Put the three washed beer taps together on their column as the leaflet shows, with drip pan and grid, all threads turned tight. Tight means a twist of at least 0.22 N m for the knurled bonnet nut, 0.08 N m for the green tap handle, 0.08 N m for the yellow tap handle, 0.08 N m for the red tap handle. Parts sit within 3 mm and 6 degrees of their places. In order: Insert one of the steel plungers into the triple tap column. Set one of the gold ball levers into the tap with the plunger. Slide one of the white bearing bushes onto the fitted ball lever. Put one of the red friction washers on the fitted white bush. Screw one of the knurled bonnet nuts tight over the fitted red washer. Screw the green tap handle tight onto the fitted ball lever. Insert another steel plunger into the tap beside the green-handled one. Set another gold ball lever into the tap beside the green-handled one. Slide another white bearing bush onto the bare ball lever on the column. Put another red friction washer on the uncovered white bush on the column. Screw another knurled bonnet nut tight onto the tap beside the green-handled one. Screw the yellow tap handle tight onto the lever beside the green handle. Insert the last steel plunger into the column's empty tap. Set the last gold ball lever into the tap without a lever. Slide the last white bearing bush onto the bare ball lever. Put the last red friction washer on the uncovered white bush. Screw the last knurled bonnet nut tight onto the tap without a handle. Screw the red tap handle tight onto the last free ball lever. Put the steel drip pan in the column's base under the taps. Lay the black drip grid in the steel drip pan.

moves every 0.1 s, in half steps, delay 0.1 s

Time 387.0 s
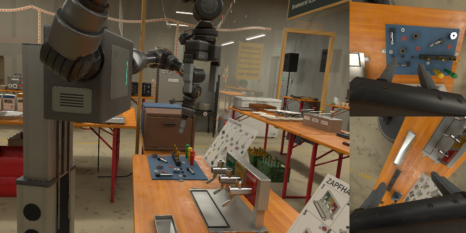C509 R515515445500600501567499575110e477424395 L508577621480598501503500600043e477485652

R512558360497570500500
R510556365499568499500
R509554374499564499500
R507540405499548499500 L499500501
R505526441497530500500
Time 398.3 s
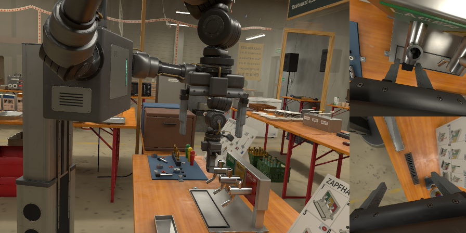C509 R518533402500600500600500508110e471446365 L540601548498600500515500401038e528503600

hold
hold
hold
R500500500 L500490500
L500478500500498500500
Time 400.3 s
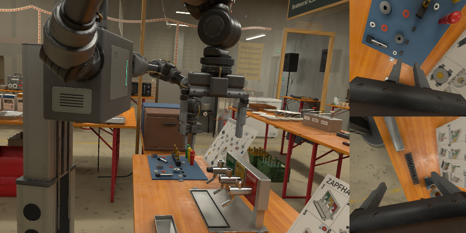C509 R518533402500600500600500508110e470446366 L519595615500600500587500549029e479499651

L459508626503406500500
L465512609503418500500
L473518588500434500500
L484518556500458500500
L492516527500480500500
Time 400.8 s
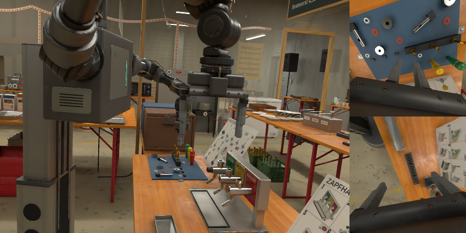C509 R518533402500600500600500508110e470446366 L510599644500600500529500596029e459499658

L498510507
L500504500
hold
hold
hold
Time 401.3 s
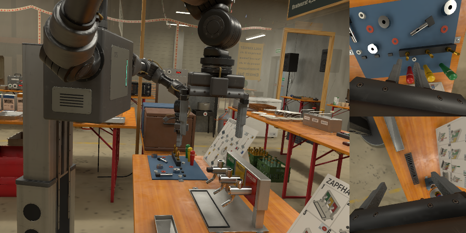C509 R518533402500600500600500508110e470446366 L509601648500600500520500598029e458499658

hold
hold
hold
L501500499
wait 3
L499508499
L499522499
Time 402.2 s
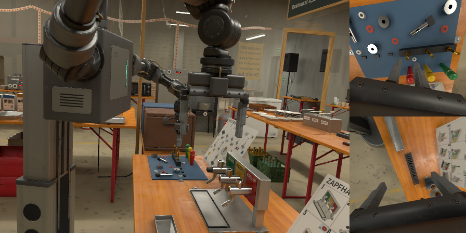C509 R518533402500600500600500508110e470446366 L509601648500600500520500598029e458499658

L501540499
L501552499
L500552500
L500544500
L500528500
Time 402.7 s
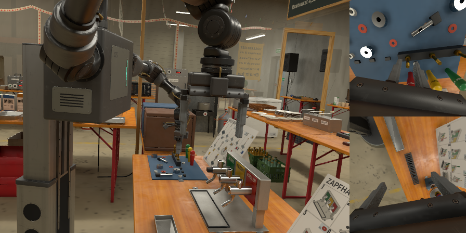C509 R518533402500600500600500508110e470446366 L509613647500600500520500598029e463502657

L499514499
L500504500e510496499
hold
hold
L499500499500500500492
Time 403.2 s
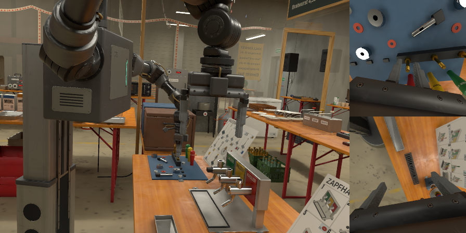C509 R518533402500600500600500508110e470446366 L509616647500600500520500598029e466502656

hold
hold
L499500501500500500492
hold
L500500500500500500495
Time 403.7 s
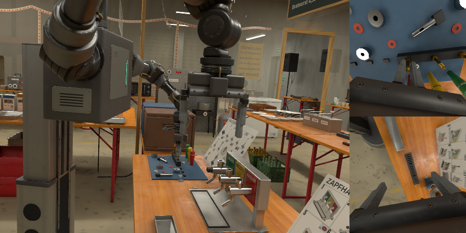C509 R518533402500600500600500508110e470446366 L509616647500600500520500598013e466503656

hold
L500500500500500500497
hold
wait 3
L500490500
L500476500
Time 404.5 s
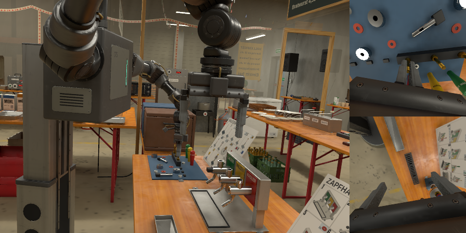C509 R518533402500600500600500508110e470446366 L509616647500600500520500598007e466503656

L500456500
L502440496
L509434478
L519436455
L534446425
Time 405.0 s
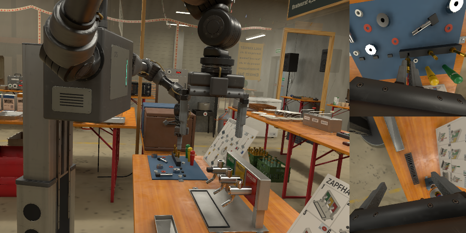C509 R518533402500600500600500508110e471446366 L510604646500600500520500598007e461500657

L547452398
L555456380
L555458375
L552458374e608486457
L552458374e611478449
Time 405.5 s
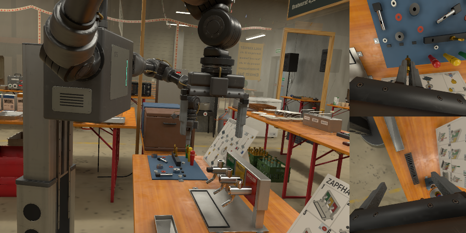C509 R518533402500600500600500508110e471446366 L521591620500600500520500598007e476498653

Re500502500 L554456376e613466433
L554458376e612454420
L555456375500500500500e608448410
L554458376e598456403
L554458376e588452396
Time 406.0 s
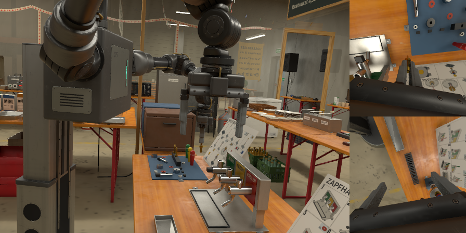C509 R518533402500600500600500508110e470446366 L535580588500600500520500598007e505489635

L552458377e577450392
L551460384e565460393
L548466390
L537486416
L523506446
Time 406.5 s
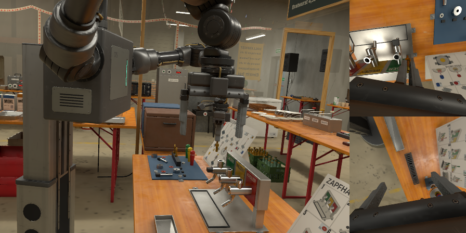C509 R518533402500600500600500508110e470446366 L548570557500600500520500598007e524478608

L511516476
L503516494
L500512503
hold
L500500500
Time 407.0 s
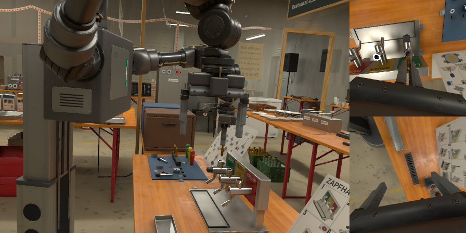C509 R518533402500600500600500508110e470446366 L551573550500600500520500598007e527481600

hold
hold
L499504501
L499514501
L497530500
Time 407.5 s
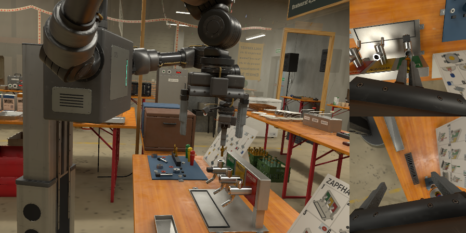C509 R518533402500600500600500508110e470446366 L552573550500600500520500598007e527481601

L497542500
L499550499
L500550500
L500538500e504520493
L500522500
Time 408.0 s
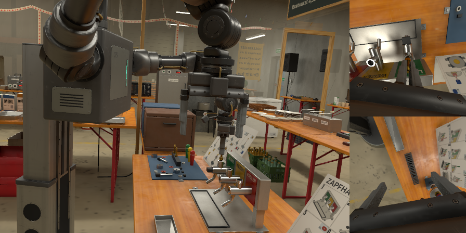C509 R518533402500600500600500508110e470446366 L551584550500600500520500598007e529488600

L500508500
hold
hold
hold
L500504500
L500508500
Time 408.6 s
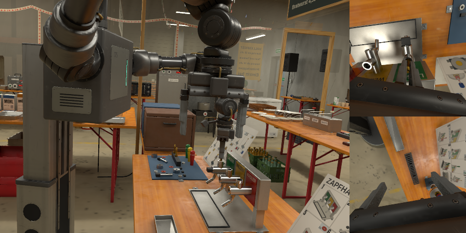C509 R518533402500600500600500508110e470446366 L551587550500600500520500598007e529490599

L500510500
L500510500500500500519
hold
hold
hold
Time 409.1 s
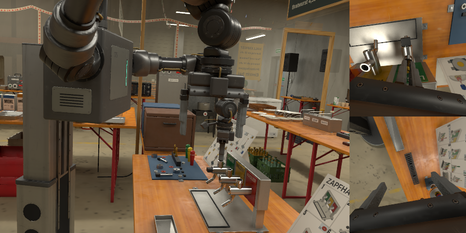C509 R518533402500600500600500508110e470446366 L551589550500600500520500598007e529491599

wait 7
L499500501
hold
hold
hold
L499490499
L499476499
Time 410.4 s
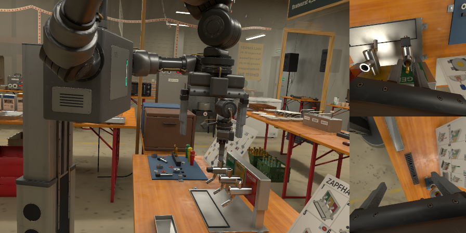C509 R518533402500600500600500508110e470446366 L551589550500600500520500598026e529491599

L500454497500498500500
L496442501500496500505
L481448515500490500500
L462474533500484500500
L441512557500478500500e471504560
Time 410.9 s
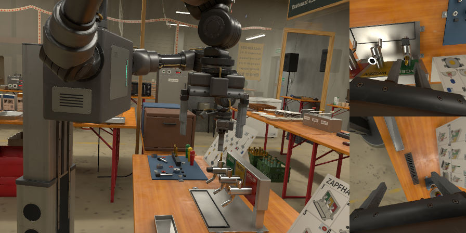C509 R518533402500600500600500508110e470446366 L548578552500600500515500599031e527485602

L429544580500476500500
L425566592500474500500
L427574595500474500500
L430576592500476500500
L429578594500476503500
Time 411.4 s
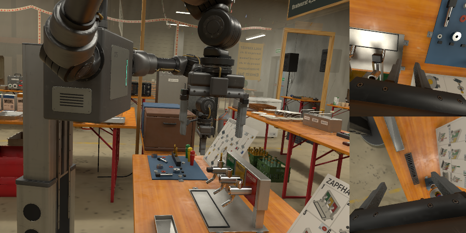C509 R518533402500600500600500508110e470446365 L531591573501600500493500600031e517492622

L430578592500474500500e425544575
L433578593500474500500e418544571
L441572580500478500500e419548562
L451566568500484500500
L469552543500490500500
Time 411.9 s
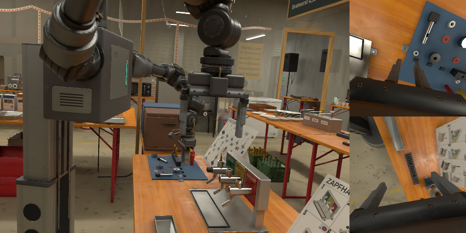C509 R518533402500600500600500508110e470446365 L514611595500600500472500596031e497505641

L487534521
L496516504500498500500
hold
hold
hold
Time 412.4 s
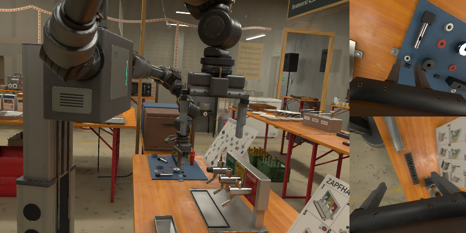C509 R518533402500600500600500508110e470446365 L511618600500600500468500595031e491509644

L500506500
L501516499
L501530499
L501536499
L501534501
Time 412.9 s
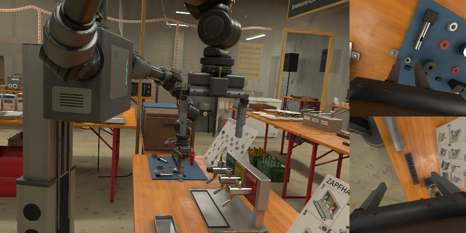C509 R518533402500600500600500508110e470446366 L511622600500600500468500595031e492511643

L501528501
L500518500
L499510499
hold
L500502500
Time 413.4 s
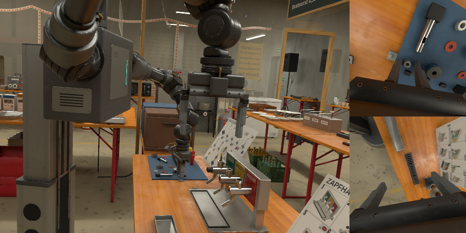C509 R518533402500600500600500508110e470446366 L511627600500600500468500595031e493515641

L500500500500500500492
hold
hold
L500500500500500500492
L500500500500500500492
L500500500500500500492
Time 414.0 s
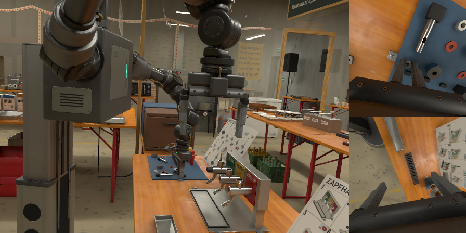C509 R518533402500600500600500508110e470446366 L511628600500600500468500595016e494515641

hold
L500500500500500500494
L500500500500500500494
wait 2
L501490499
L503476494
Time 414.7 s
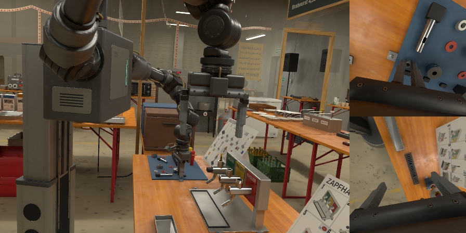C509 R518533402500600500600500508110e470446366 L511628600500600500468500595015e494515641

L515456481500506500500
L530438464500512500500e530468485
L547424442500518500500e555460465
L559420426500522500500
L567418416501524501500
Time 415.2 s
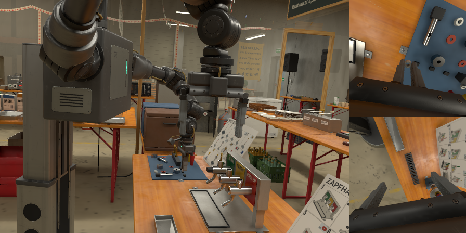C509 R518533402500600500600500508110e470446366 L517615593500600500476500597016e499509639

L567418416501524501500
L568418417500526500500
L568416417500526500500
L567418416500526500500
L568418415500526500500e552440421
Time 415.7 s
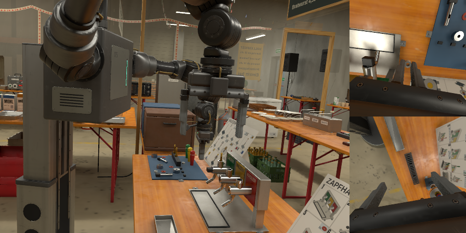C509 R518533402500600500600500508110e470446366 L534594571500600500498500600015e516498622

L564424419500524500500
L558434427500520500500e537442419
L544460445500516500500e526454437
L528488466500512500500e517476457
L512510486e508498482
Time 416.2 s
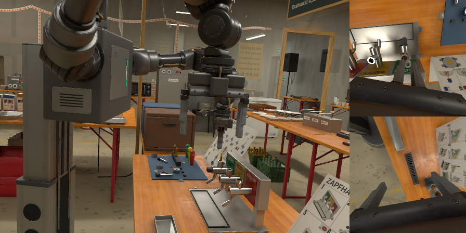C509 R518533402500600500600500508110e470446366 L550576552500600500518500598015e527483603

L504514496
L500510503
hold
hold
hold
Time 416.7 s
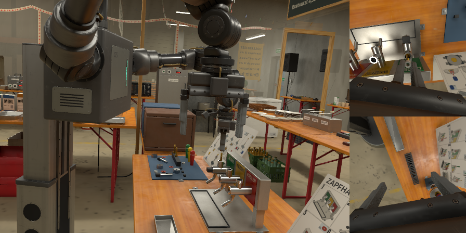C509 R518533402500600500600500508110e470446366 L551578550500600500520500598015e528483600

L500506500
L500512500
L500516500
L500514500
L500510500
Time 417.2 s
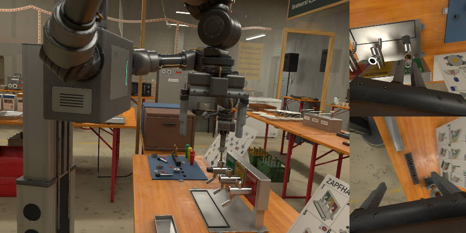C509 R518533402500600500600500508110e470446366 L551580550500600500520500598015e528485600

hold
hold
hold
L500504500
L499510501
L499522501
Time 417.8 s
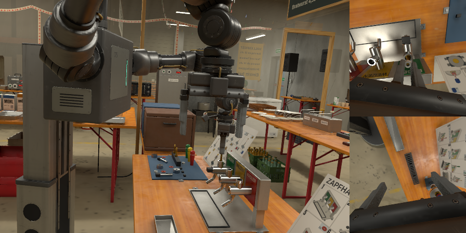C509 R518533402500600500600500508110e470446366 L551582550500600500520500598015e529486600

L500530500
L500532500
L500528500
L500518500
L499510499
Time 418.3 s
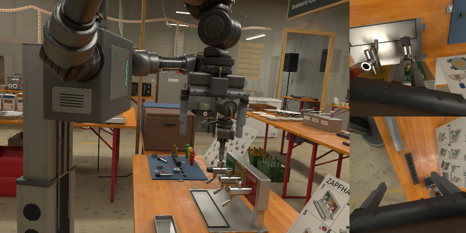C509 R518533402500600500600500508110e470446366 L551588550500600500520500598015e529491599

hold
hold
L500500500
hold
L500500500500500500513
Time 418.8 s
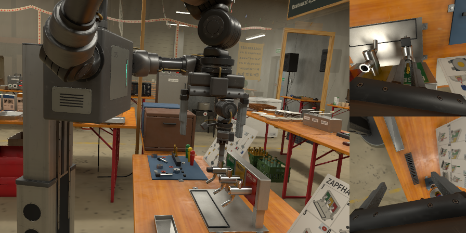C509 R518533402500600500600500508110e470446366 L551590550500600500520500598015e529492599

hold
hold
hold
hold
hold
L500488500
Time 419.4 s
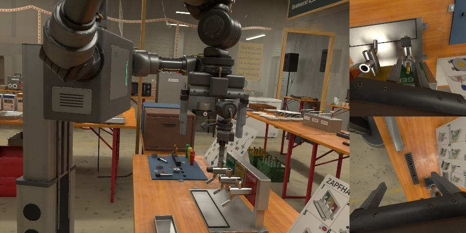C509 R518533402500600500600500508110e470446366 L551590550500600500520500598028e529492599

L499474501
L496454501
L486442502500500500510
L467452517e485464525
L445478538e476478550
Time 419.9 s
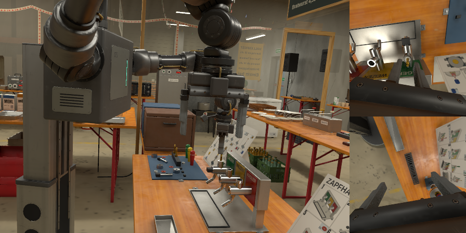C509 R518533402500600500600500508110e470446366 L549580550500600500520500598035e528487601

L427512565e465504571
L413540589
L406556599
L406556599
L408556597
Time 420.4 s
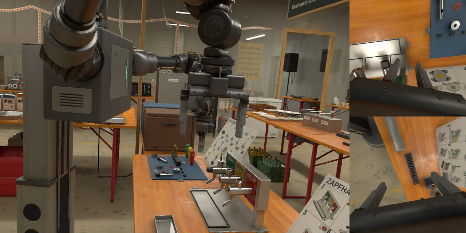C509 R518533402500600500600500508110e470446365 L529587570500600500520500598038e518489620

L408556597e412538590
L406558599
L410558597e382546588
L412562602
L417564602
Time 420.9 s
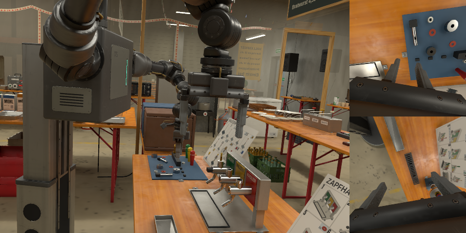C509 R518533402500600500600500508110e471446365 L505602595500600500520500598038e493500644

L428562589
L439560573
L463544545
L484530523
L496514507
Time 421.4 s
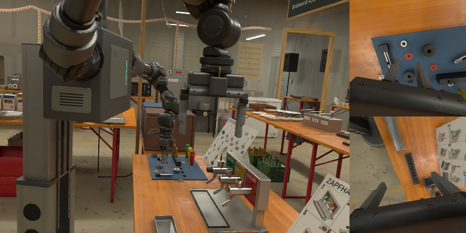C509 R518533402500600500600500508110e471446365 L490616614500600500520500598038e469505655

L499506501
hold
hold
L501508499
L501518499
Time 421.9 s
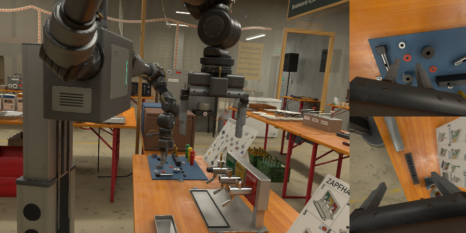C509 R518533402500600500600500508110e471446365 L490618615500600500520500598038e468505655

L501532499
L501540499
L501538499
L500530500
L500520500e503514497
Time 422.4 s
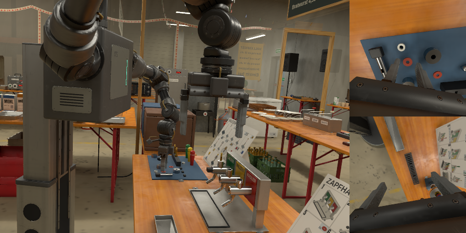C509 R518533402500600500600500508110e471446365 L490626614500600500520500598038e473509653

L500512500e494514500
Le496506501
hold
hold
L500500500500500500495
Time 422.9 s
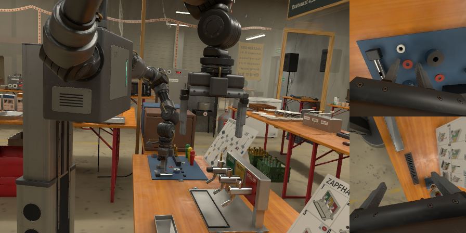C509 R518533402500600500600500508110e470446365 L490629614500600500520500598038e473512652

hold
hold
L499500501500500500495
hold
L500500500500500500495
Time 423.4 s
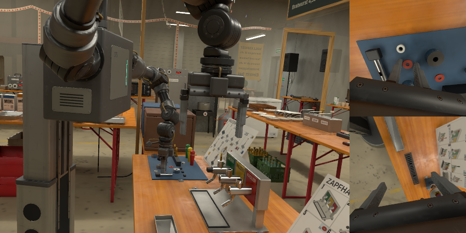C509 R518533402500600500600500508110e470446366 L490629614500600500520500598028e473512652

hold
L500500500500500500495
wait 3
L500500500500500500495
hold
hold
L501490499
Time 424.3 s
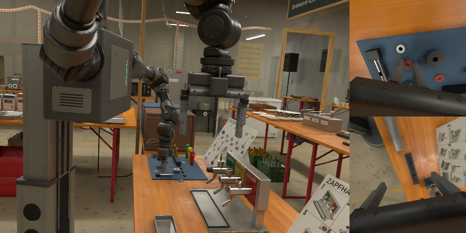C509 R518533402500600500600500508110e470446366 L490629614500600500520500598022e473512652

L506476495
L521458478
L540442457
L562434434
L578432416
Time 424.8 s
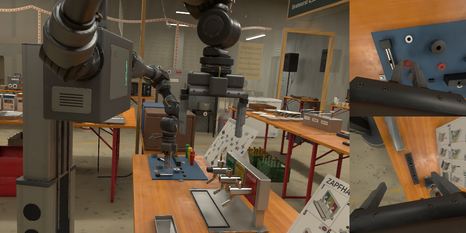C509 R518533402500600500600500508110e470446366 L496619608501600500520500598022e474509652

L585432410e607486447
L588430407e613476436
L588430410
L587430408
L587430408
